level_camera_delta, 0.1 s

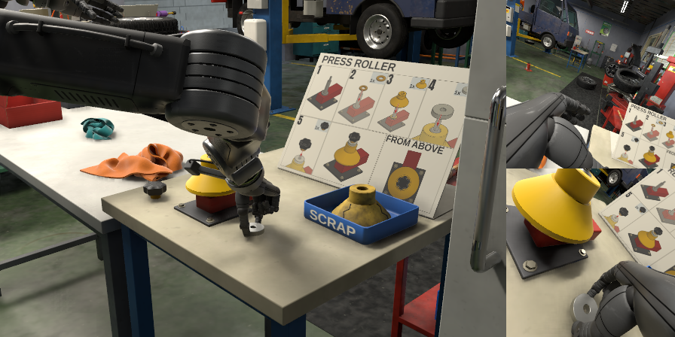R -7 415 895, 0 100 0, 44 0 90, 21, tips 13 16 104, 13 63 105, 5 37 59, -8 34 53, -17 33 48. L -313 54 1190, 83 47 -28, -33 3 -94, 81, tips 13 10 103, 18 -89 104, 3 -89 105, -11 -90 102, -24 -88 86. Base. Camera 427, 0 32 95, 100 1 0

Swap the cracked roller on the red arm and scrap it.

R500486500500500500485t501510499i501488498m500500498r500500498l500500498 L500500500500500500500 B500500500
